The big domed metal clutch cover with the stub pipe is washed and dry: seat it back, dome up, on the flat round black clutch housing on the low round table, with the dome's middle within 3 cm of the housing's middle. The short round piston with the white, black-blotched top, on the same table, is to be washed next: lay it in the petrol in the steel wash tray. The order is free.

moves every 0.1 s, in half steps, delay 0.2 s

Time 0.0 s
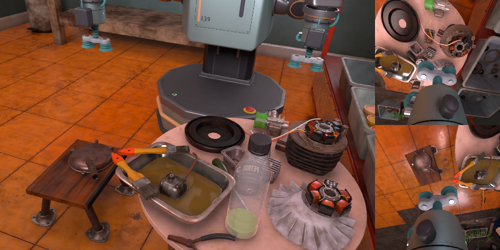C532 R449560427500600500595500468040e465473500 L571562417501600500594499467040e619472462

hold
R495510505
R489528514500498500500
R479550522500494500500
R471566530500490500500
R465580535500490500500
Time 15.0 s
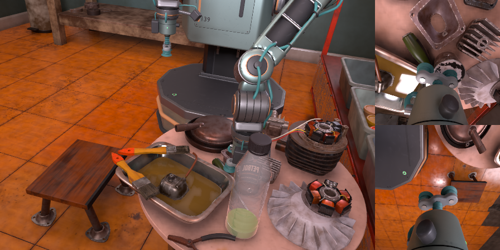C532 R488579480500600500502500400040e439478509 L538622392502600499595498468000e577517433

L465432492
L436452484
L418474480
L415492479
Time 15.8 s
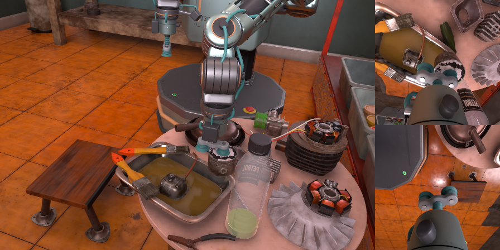C532 R488579480500600500502500400040e439477509 L517605387503600500595498468000e559516440

L491516496
hold
L498498500501502506500
hold
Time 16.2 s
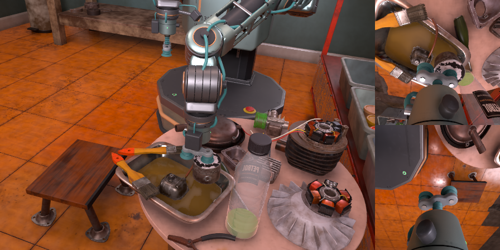C532 R488579480500600500502500400040e439477509 L510609386502600500595498468000e553523441

L500502500503500507500
L500516500
L500530498
L500538498501500506500
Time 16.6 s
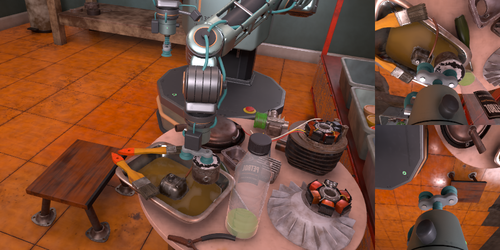C532 R488579480500600500502500400040e439477509 L510609386501600500594499467000e553523441

L500540500
L500534500
L500528500
L500520500
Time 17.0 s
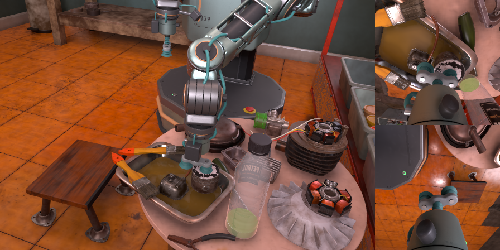C532 R488579480500600500502500400040e439477509 L510617386500600500594500467000e553529440

L500514498
L500506498
L500504500500500500530
hold
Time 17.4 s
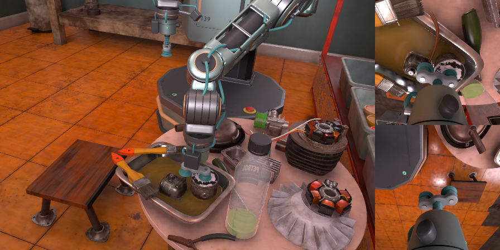C532 R488579480500600500502500400040e439477509 L510622386500600500595500467000e553532440

hold
hold
hold
hold
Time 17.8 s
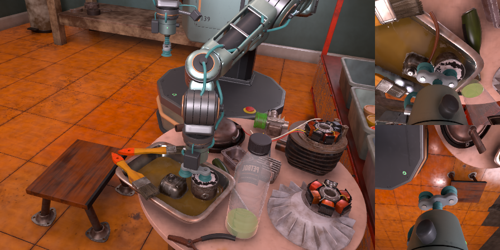C532 R488579480500600500502500400040e439477509 L510622385501600499595499467040e552533440

L500484500
L500464500
L500440502
L503424505
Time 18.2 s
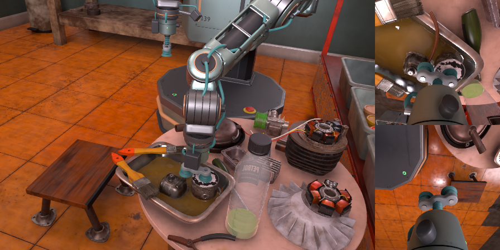C532 R488579480500600500502500400040e439478509 L510621385500600500595500467040e553531440

L511414517
L520414531502500500500
L533424546
L538440558
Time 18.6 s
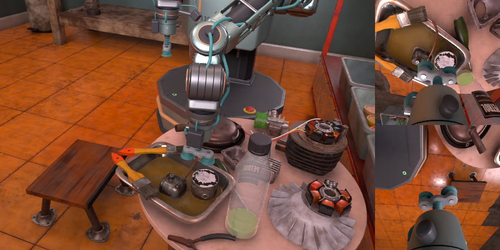C532 R488579480500600500502500400040e439478509 L511606387500600499595500467040e556518441

L540456560e563436504
L538468558
L532478548
L525486536
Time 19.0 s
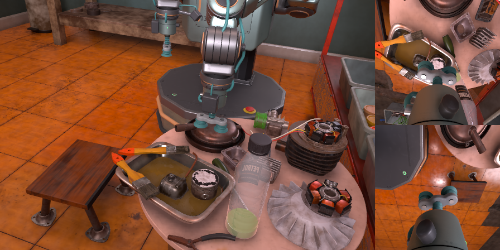C532 R488579480500600500502500400040e439478509 L519592398500600499594500467040e569500442

L514494520
L505498507
hold
hold
